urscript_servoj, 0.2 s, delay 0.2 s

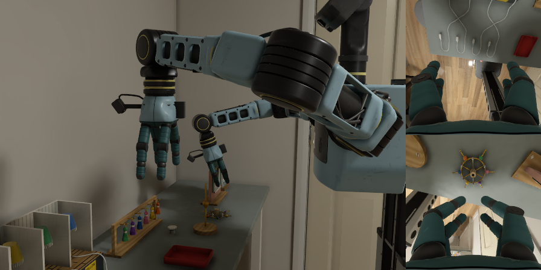R joints 94 73 -107 91 93 -96 94, 397 -447 936, -33 -7 -94, 22 -98 0, 25, tips 19 -20 131, 19 21 131, -19 21 131, -19 -21 131. L joints 123 56 -107 103 -70 97 -45, 453 253 1131, 0 0 -100, 0 -100 0, 112, tips 19 66 131, 19 -66 131, -19 -66 131, -19 66 131. Torso joints 728. Base. Camera 267 1004 1290, 14 -98 -13, -99 -14 1
servoj([1.6398, 1.2792, -1.8688, 1.5807, 1.6183, -1.6748, 1.6464]) # right
rq_move(198) # right
set_thumb([0.019, -0.020, 0.131]) # right
set_index([0.019, 0.021, 0.131]) # right
set_middle([-0.019, 0.021, 0.131]) # right
set_ring([-0.019, -0.021, 0.131]) # right
servoj([2.1513, 0.9842, -1.8594, 1.8000, -1.2202, 1.6954, -0.7780]) # left
rq_move(0) # left
set_thumb([0.019, 0.066, 0.131]) # left
set_index([0.019, -0.066, 0.131]) # left
set_middle([-0.019, -0.066, 0.131]) # left
set_ring([-0.019, 0.066, 0.131]) # left
set_torso([0.728])
set_base([0.000, 0.000, 0.0000])

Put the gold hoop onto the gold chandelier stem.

servoj([1.5624, 1.2404, -1.9183, 1.5352, 1.6080, -1.5476, 1.6394]) # right
rq_move(192) # right
set_thumb([0.019, -0.022, 0.131]) # right
set_index([0.019, 0.022, 0.131]) # right
set_middle([-0.019, 0.022, 0.131]) # right
set_ring([-0.019, -0.022, 0.131]) # right
servoj([2.1518, 0.9837, -1.8592, 1.7993, -1.2195, 1.6964, -0.7782]) # left
set_base([0.000, 0.000, 0.0001])
